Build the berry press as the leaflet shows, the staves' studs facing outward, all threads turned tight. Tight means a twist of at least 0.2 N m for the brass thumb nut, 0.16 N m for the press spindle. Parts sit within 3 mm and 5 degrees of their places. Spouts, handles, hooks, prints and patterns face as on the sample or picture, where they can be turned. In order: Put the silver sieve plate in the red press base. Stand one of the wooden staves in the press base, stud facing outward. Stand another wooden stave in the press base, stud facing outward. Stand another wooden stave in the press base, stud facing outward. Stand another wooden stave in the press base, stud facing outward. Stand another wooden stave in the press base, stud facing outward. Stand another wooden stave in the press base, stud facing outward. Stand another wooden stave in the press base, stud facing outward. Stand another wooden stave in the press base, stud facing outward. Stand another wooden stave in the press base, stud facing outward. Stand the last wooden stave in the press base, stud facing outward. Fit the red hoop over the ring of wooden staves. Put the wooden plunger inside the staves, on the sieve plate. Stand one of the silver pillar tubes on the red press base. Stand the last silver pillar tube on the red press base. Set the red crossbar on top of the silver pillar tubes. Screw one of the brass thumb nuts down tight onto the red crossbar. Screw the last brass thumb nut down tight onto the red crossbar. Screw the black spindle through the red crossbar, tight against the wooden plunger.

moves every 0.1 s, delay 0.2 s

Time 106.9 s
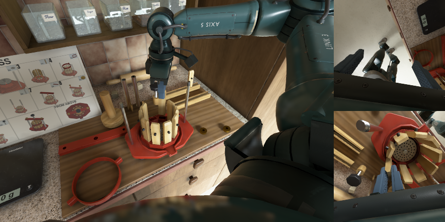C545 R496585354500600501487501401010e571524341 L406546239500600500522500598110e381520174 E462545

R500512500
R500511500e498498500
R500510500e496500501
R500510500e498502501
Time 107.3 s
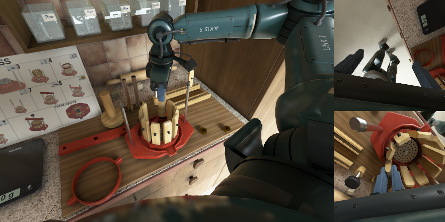C545 R496589354500600501487501401010e570525341 L406546239500600500522500598110e381520174 E462545

R500511500
R500511500
R500506500
hold
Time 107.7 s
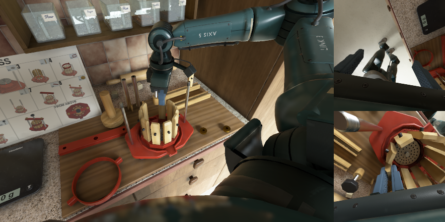C545 R496594354500600501487501401010e570526342 L406546239500600500522500598110e381520174 E462545

hold
R500502500499500499516
hold
R500501500500500500500
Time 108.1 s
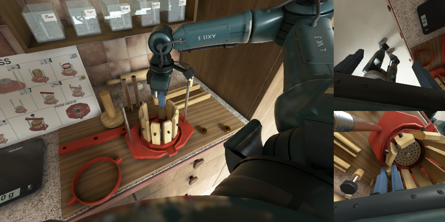C545 R495594354500600501487501401012e569526342 L406546239500600500522500598110e381520174 E462545

hold
hold
hold
hold
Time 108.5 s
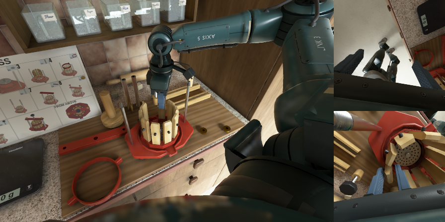C545 R495595354500600501487501401026e569526342 L406546239500600500522500598110e381520174 E462545

hold
hold
hold
hold
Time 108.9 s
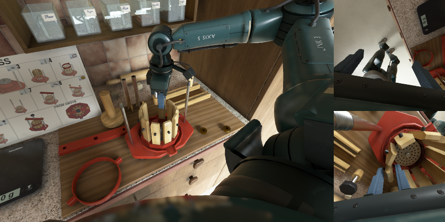C545 R495595354500600501487501401026e569526342 L406546239500600500522500598110e381520174 E462545

R500487500
R502474502500499500504
R507469512500496499500
R514474525500493497500
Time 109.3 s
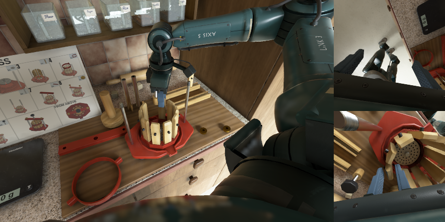C545 R496589354500600501487501401030e570525341 L406546239500600500522500598110e381520174 E462545

R520486538500489496500
R525498547500487495500
R528504550500486495500e498501501
R528505551501485495500
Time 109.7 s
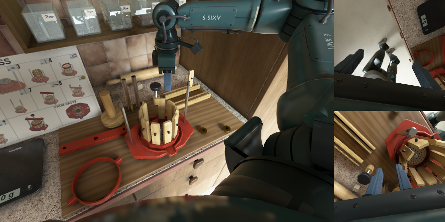C545 R503583369505600501501501400030e571524341 L406546239500600500522500598110e381520174 E462545

R527505551501485495500
R527507551501485495500
R527507552502485495500
R527506552503485495500
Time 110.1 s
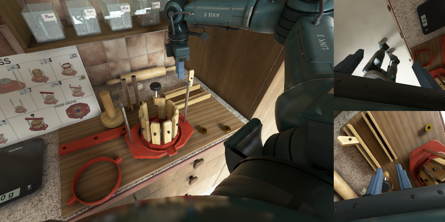C545 R515585390512599502523500403030e568525342 L406546239500600500522500598110e381520174 E462545

R526506550503486495500
R525507547503487495500
R519510537503489496500
R511512524502493498500
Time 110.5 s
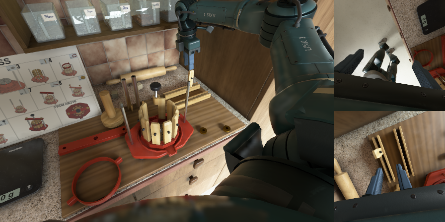C545 R526587411517598508542500409030e561528345 L406546239500600500522500598110e381520174 E462545

R505509512
R501504504501499499500
hold
hold
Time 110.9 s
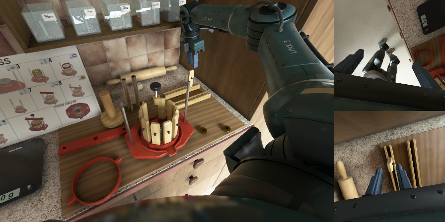C545 R529591417519598510547500412030e557530346 L406546239500600500522500598110e381520174 E462545

R499509500500499501500
R499519500
R499524500500499500500e498506501
R499522500
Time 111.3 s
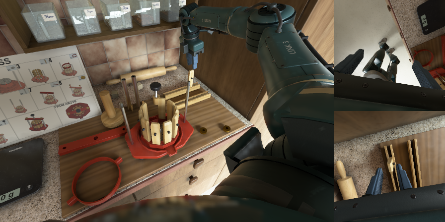C545 R529595417518598510548500412030e557532347 L406546239500600500522500598110e381520174 E462545

R499519500
R500516500
R500510500
hold
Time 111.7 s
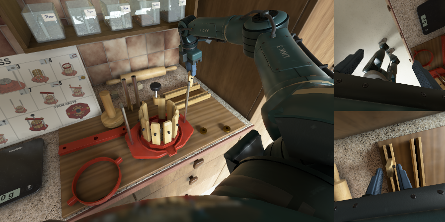C545 R528603417518598510549500413030e556534347 L406546239500600500522500598110e381520174 E462545

hold
R500500500500500500470
hold
hold
